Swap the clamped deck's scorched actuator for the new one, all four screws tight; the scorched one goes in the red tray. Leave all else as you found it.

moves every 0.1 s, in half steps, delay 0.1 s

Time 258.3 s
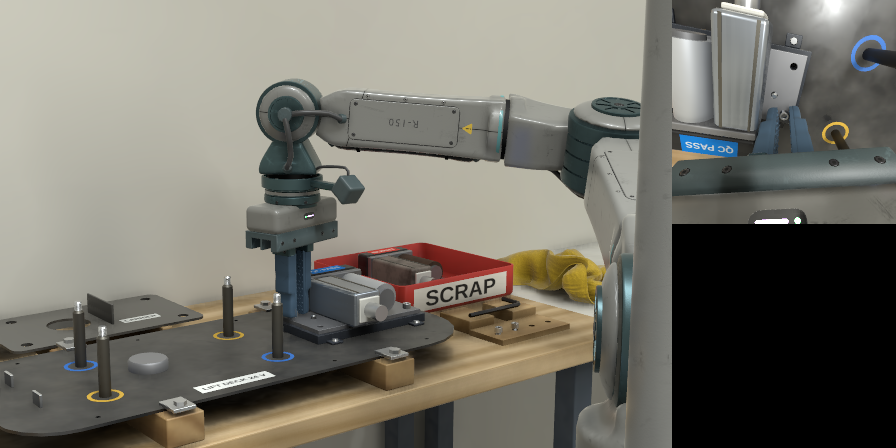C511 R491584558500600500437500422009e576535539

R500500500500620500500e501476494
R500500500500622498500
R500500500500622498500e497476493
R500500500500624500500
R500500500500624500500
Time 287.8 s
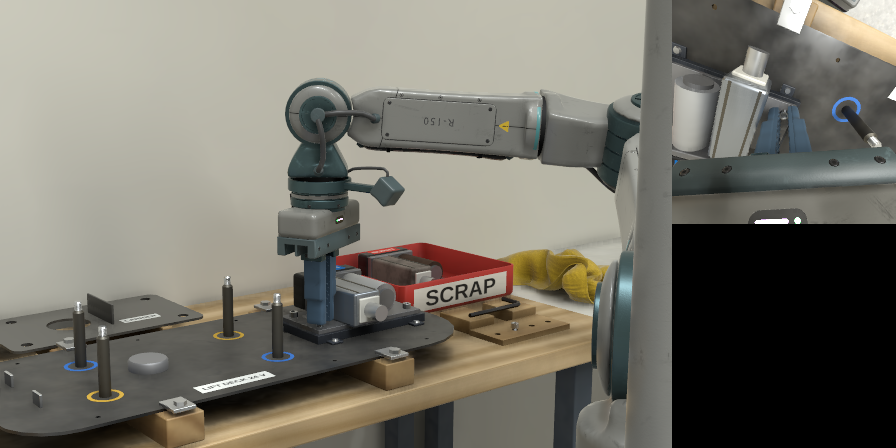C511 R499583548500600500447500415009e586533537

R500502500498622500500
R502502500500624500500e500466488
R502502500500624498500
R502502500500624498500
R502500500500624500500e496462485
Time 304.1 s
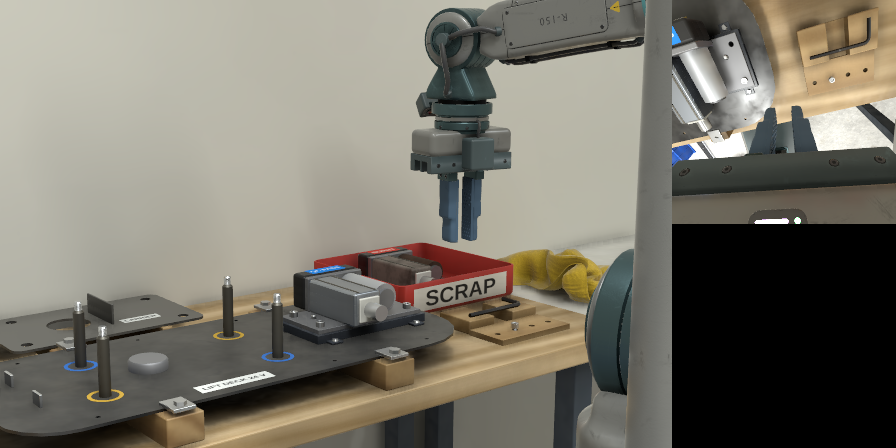C511 R542566569500600500585500553016e604497510

R560584530500428500500e549568521
R551590525502436500500e543566520
R545584522502444500500e536562516
R535566518500458500500
R524544512500470500500
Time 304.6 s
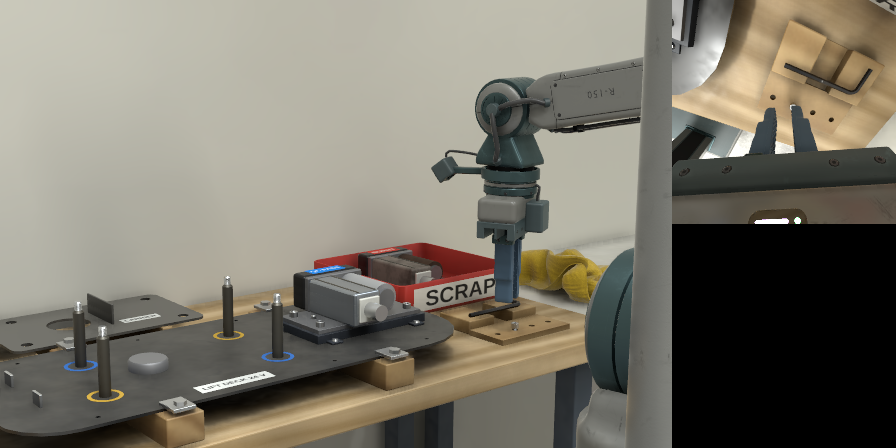C511 R557587577500600500539500592016e617515515

R511520506
hold
R500500500500500498500
hold
R500500500500500500497
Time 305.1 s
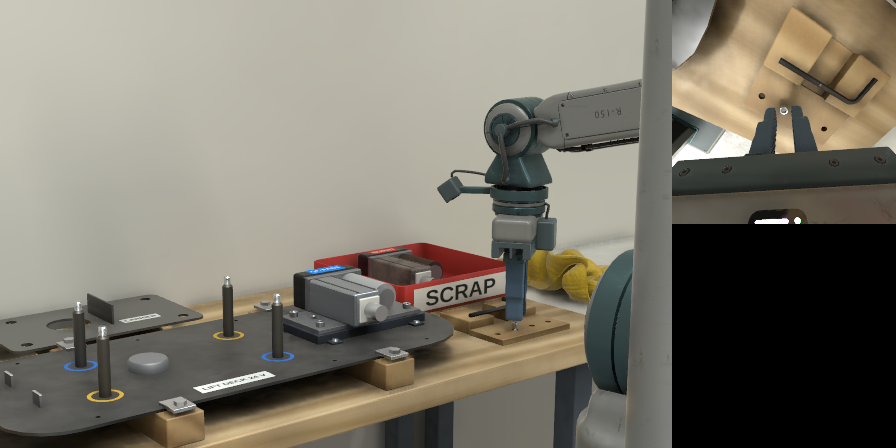C511 R559591578500600500530500595016e619519516

R498506500
R498510500500498500500
R498512500
R500510500
R500508498
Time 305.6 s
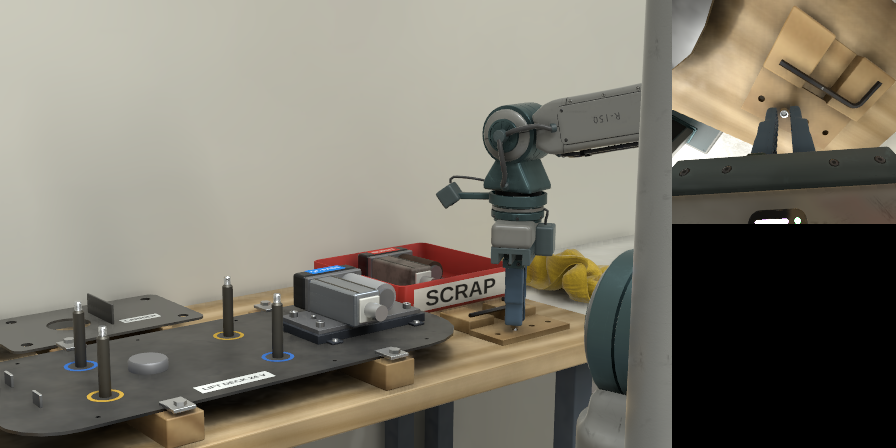C511 R559593578500600500529500596013e619520516

hold
R500502500
R500500502500500500487
hold
hold
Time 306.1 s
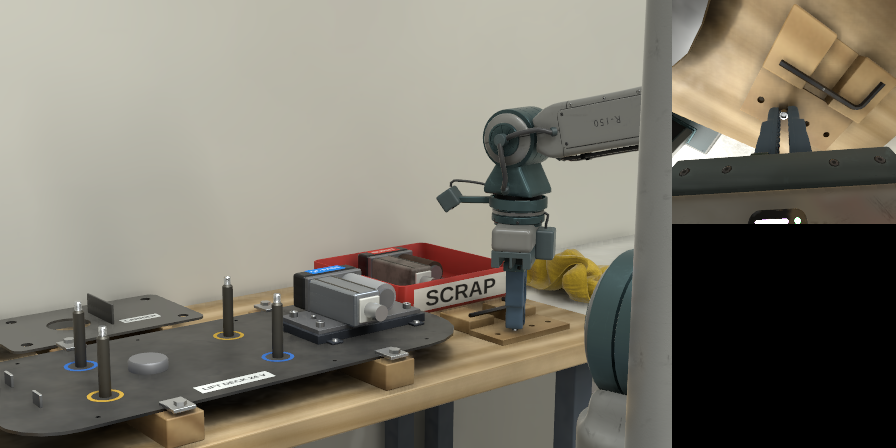C511 R559594578500600500529500596008e619520516

hold
R500498500500496500500
R500486500500484500500
R498472500500466500500
R492454499500440500500
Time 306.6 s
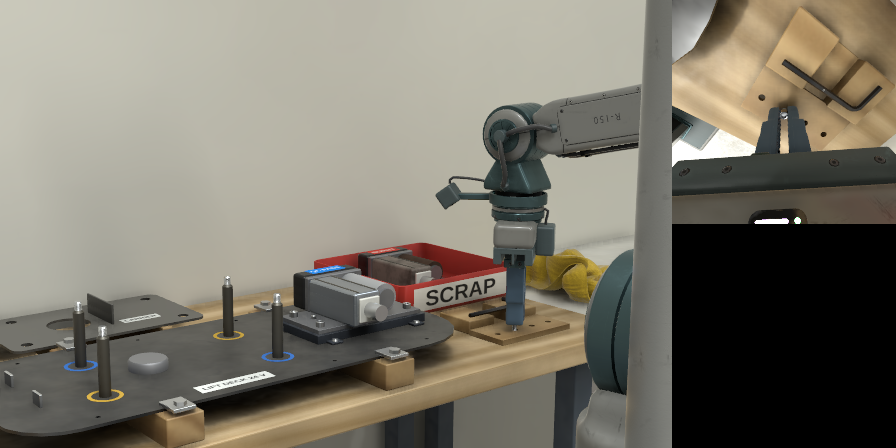C511 R559592578500600500521500598008e619520516

R484446499500418500500e497502504
R470448499500402500500e489512514
R453460500500394500500
R437476499500390500500
R427490498500390500500
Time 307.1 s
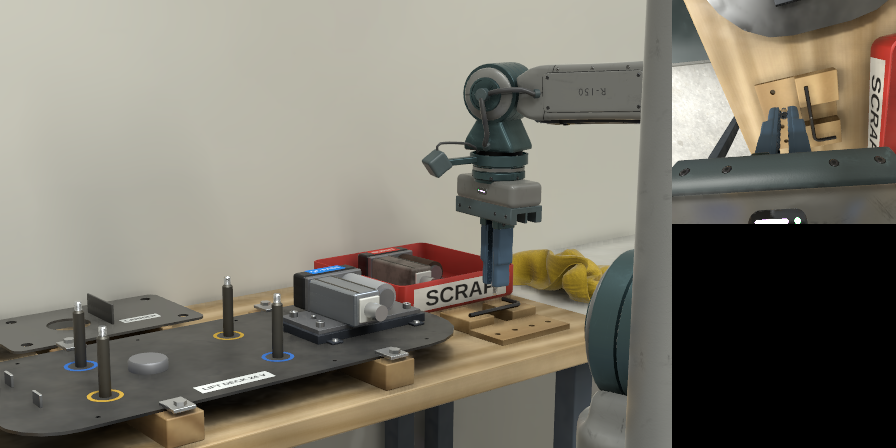C511 R551580578500600501443500582008e617521518

R421498499498390500500e454530541
R417500498500390500500e448530542
R417502498500392500500e445528539
R419500498500392500500e441524535
R423500499500396502500e442520531
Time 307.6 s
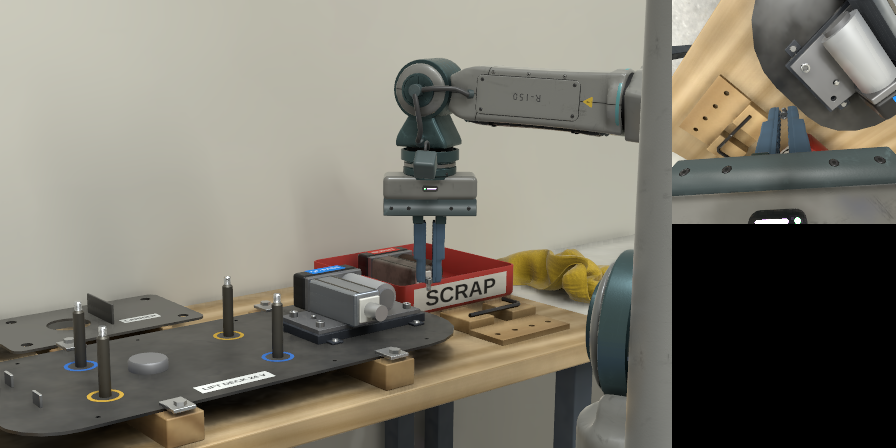C511 R530579577500600500400500496008e604527529

R431502498500406502500e449522526
R451508500502428500500
R474514500500450500500
R492510499500474500500
hold
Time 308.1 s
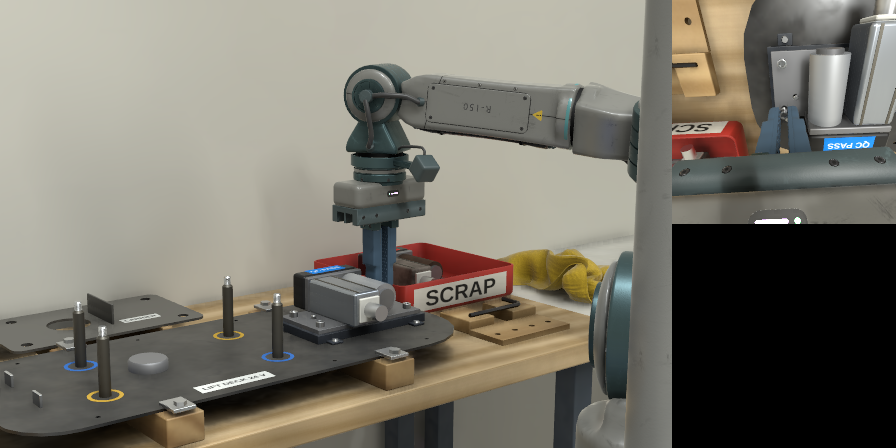C511 R517581577500600500424500434008e593533535

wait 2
R500500500
R500502500
hold
R500504500
R500504500
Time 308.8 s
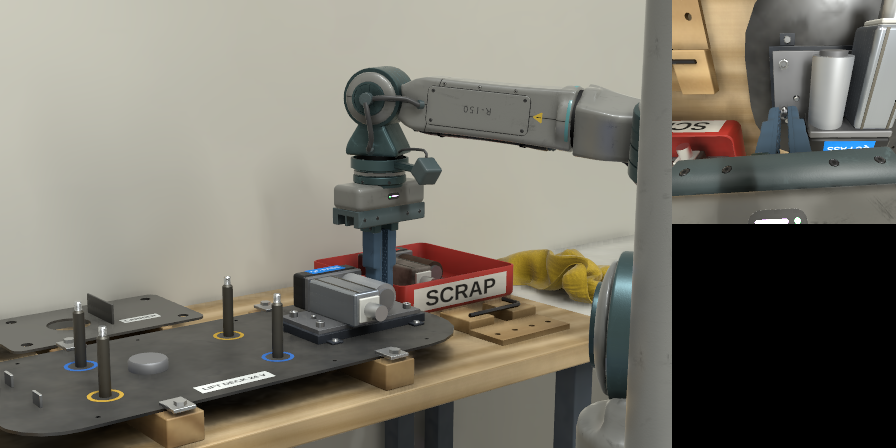C511 R517581577500600500425500434008e593533535

R500504500
R500502500
hold
hold
R500504500
R500506500
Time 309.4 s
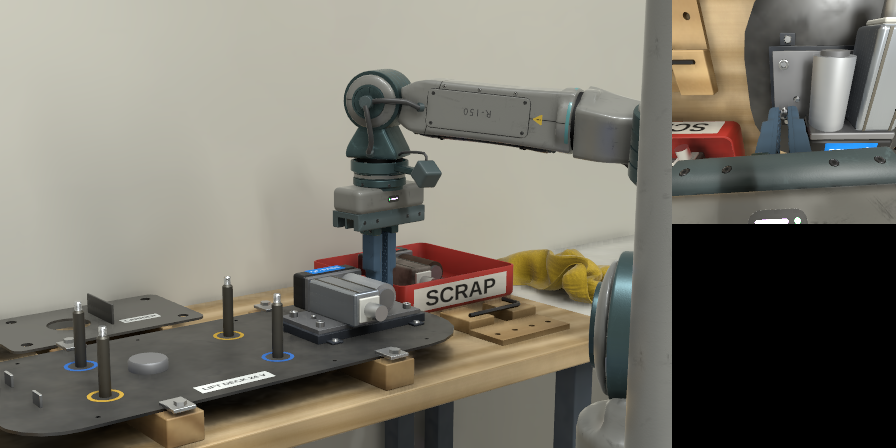C511 R517582577500600500425500434008e593533535

R500506500
R500504500
R500506500
R500506500500508500500
R500506500500550500500
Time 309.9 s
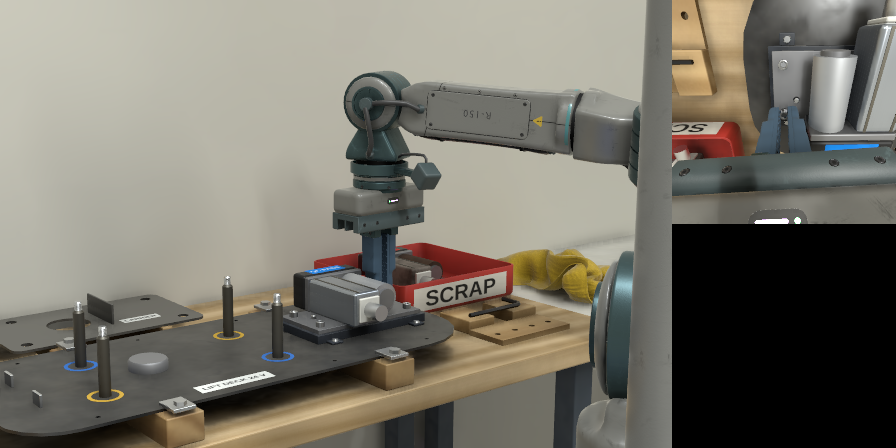C511 R517583577500600500425500434008e593534535

R500506500500594500500e501488496
R500506500500618500500
R500506500498624500500
R500504500498624500500e497478493
R500504500500624500500
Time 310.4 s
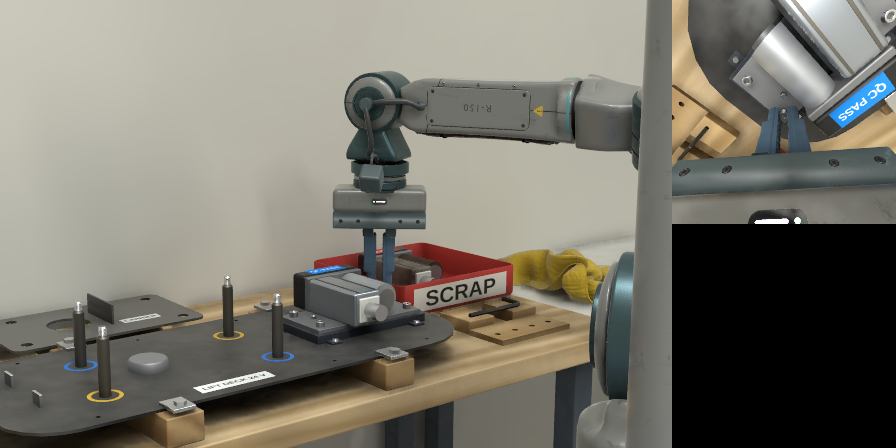C511 R517583577500600500402500518008e593529533

R500504500500624498500e495476493
R500504500500624498500
R500504500500624500500
R500504500500624500500e495474491
R500504500500624500500
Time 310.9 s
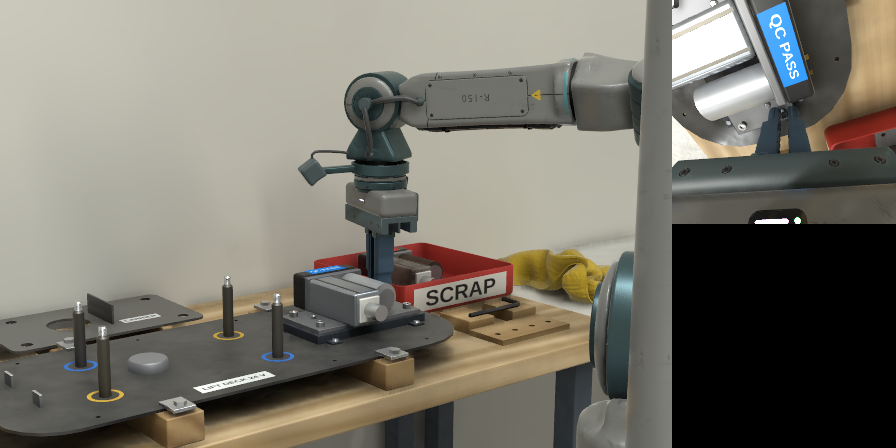C511 R517583577500600500473500596008e592522531

R500504500500624498500
R502504500500624498500
R502504500500624500500e488470488
R502504500500624500500
R502502500500622498500
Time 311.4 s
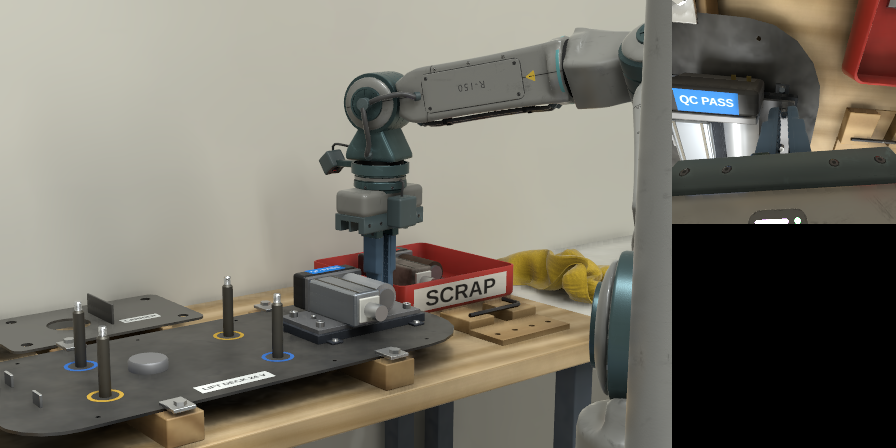C511 R517583577499600500576500565008e589514528

R502502500500622498500e482468487
R502502500500624498500
R502502500500624500500
R502502500500622498500
R504502501498622498500
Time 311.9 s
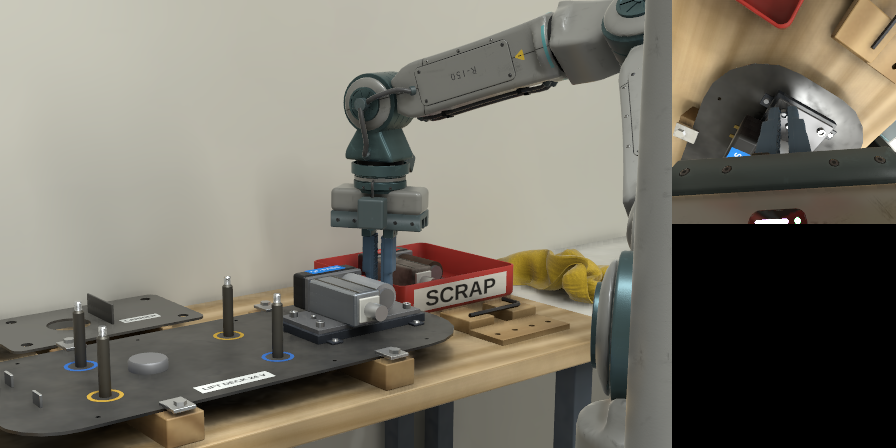C511 R516583577499600500592501460008e584505524

R504502501498624498500e474474483
R504502501500624498500
R504502501500622498500
R504500499500622498500
R504500499500606498500
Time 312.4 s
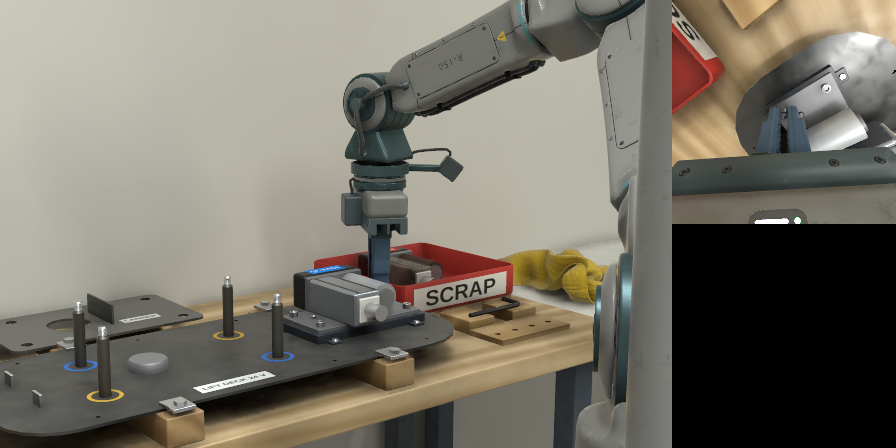C511 R516583577499600500504500400008e577497519

R504500499498524498500e498498500
R504500499498434498510
R504500499498386500505
R506500499500376500500
R506502499500374500500e533532520
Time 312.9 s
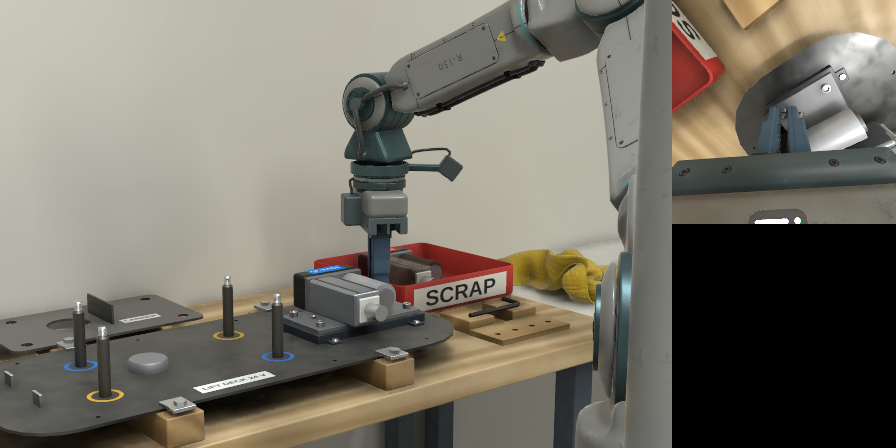C511 R516583577500600500527500404008e577497519

R504502501500374500500
R502502500500374500500
R500500500500376500500
R500500498500376500500e525536518
R502500498500378500500
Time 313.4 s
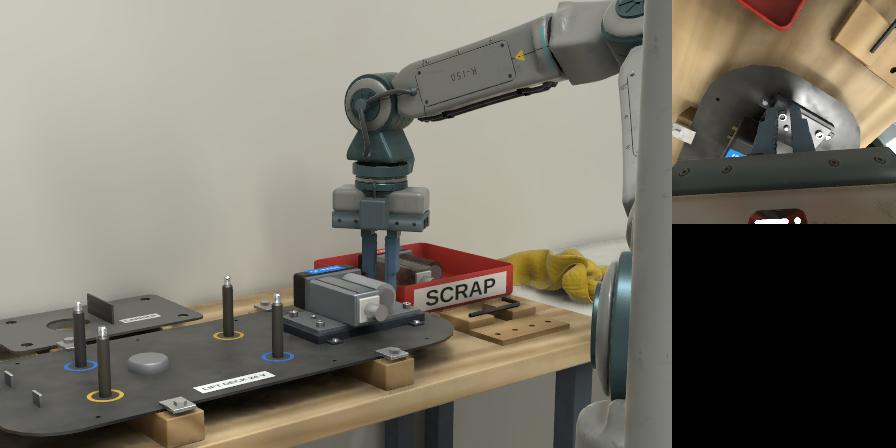C511 R517583577500600500599500484013e584505524

R502500498500378500500
R502500500500378500500e520538516
R500500500500376500500
R500500500500376500500
R500500500500376500500
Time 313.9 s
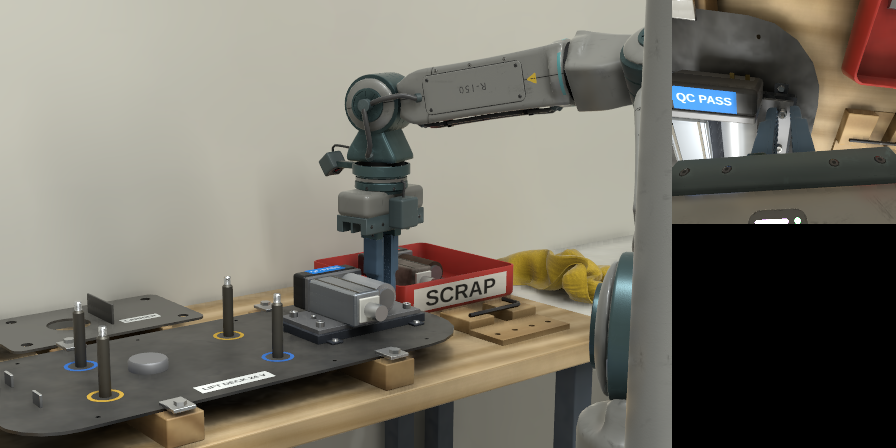C511 R517583577500600500557500582013e589514528

R500500500500378500500e512536514
R500500500500378502500
R500500500500378502500
R498500500500376500500
R498500500500376500500e502532513
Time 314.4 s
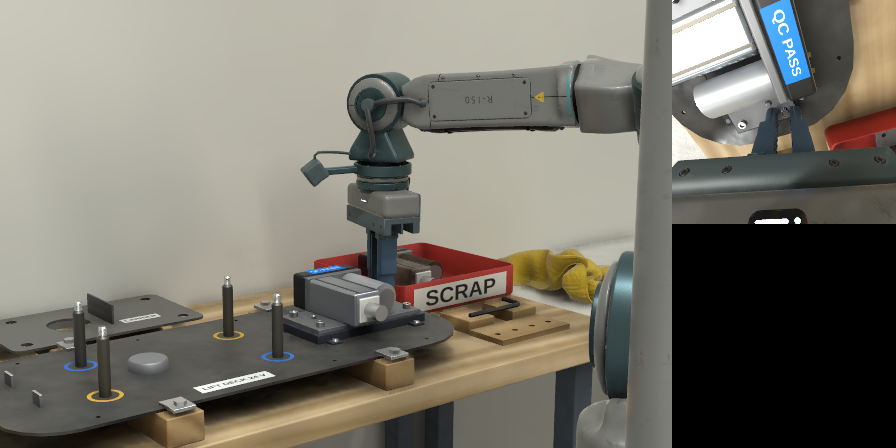C511 R517583577500600500451500587013e593523531

R498500500500378500500
R502500500500378500500
R500500500500376500500e500530510
R500500500500376500500
R500500500500378500500
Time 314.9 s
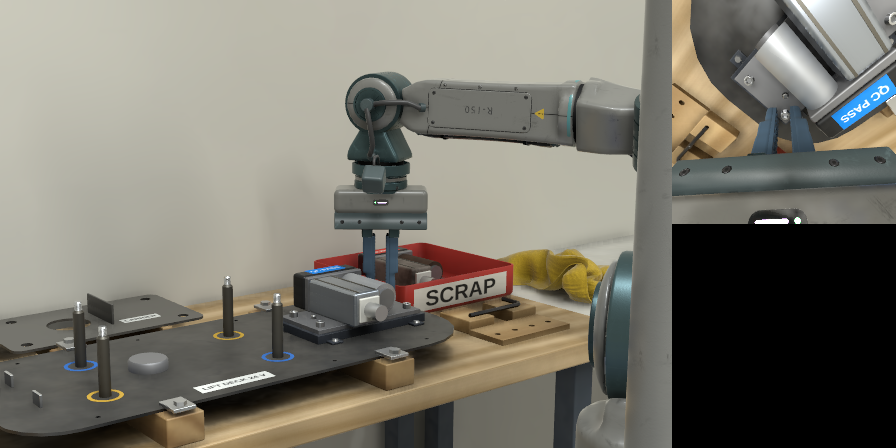C511 R517583577500600500400500493013e593530534

R500500498500386500500
R500500500500426500500
hold
hold
hold
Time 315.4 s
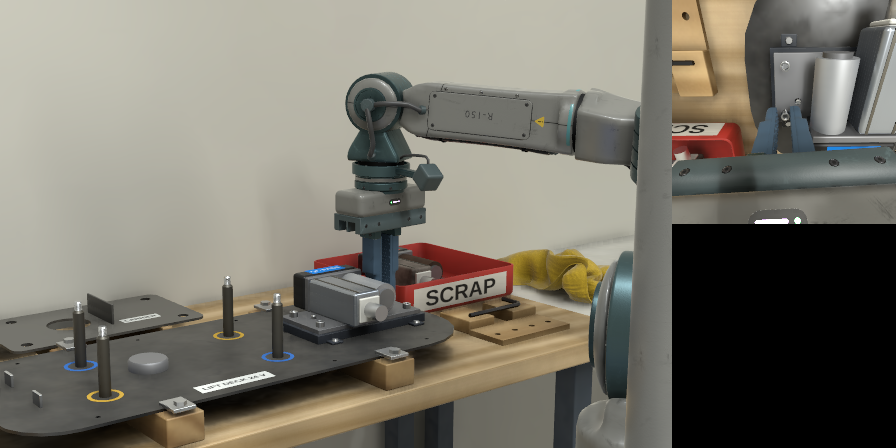C511 R517583577500600500425500434013e594534535

R500500500500500500487
hold
hold
hold
R502500500500528500500e502504500
R502500500500574498500
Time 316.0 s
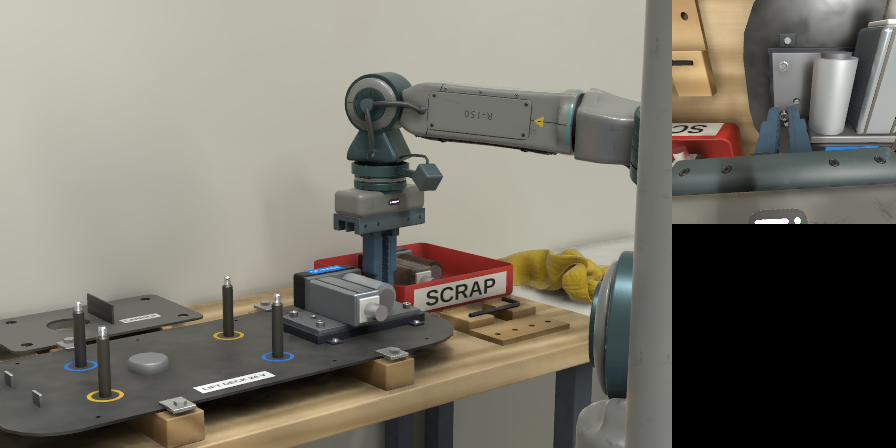C511 R517583577500600500425500433009e593534535

R502500500500610498500
R502500500500622498500e499478494
R502500500500624500500
R504500501500624500500
R504500501500626498500e497474491
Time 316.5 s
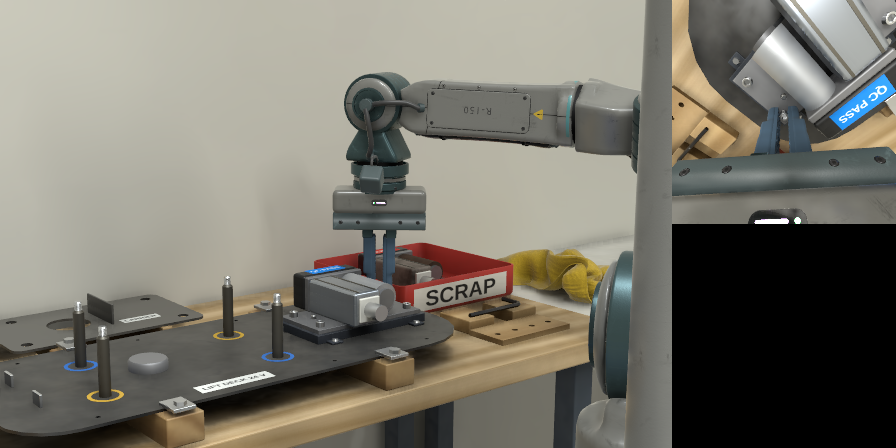C511 R517583577499600500401499517009e593530534

R504500501500626498500
R504500501500624498500
R504500501500624498500
R504500501498624498500e491470490
R504500501500624498500
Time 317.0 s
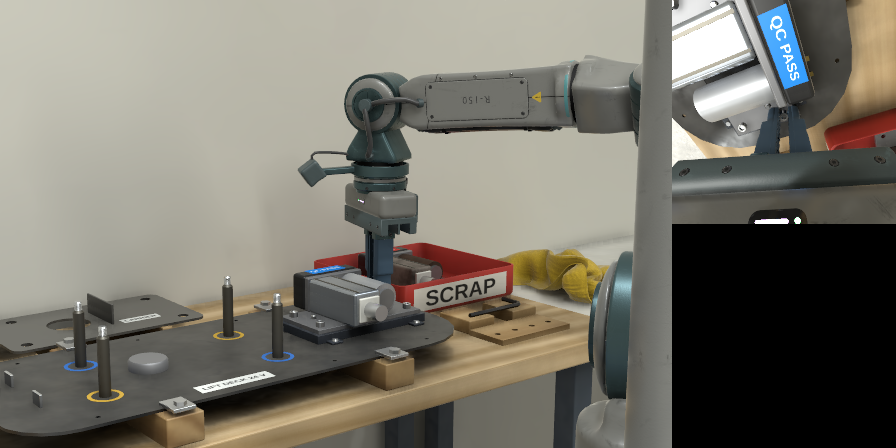C511 R516583577499600500473500596009e592522531

R504500501500624498500
R504500499500626498500e490468486
R504500499500626498500
R504500499500624498500
R504500499500624498500
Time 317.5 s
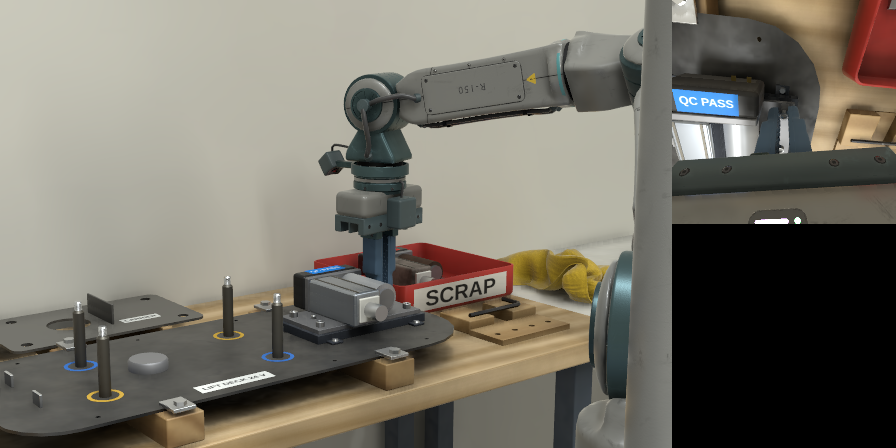C511 R516583577500600500575500566009e589514528

R504500499498624500500e482468485
R504498499498624500500
R504498499498626498500
R504498499500626498500e474466483
R504498499500624498500
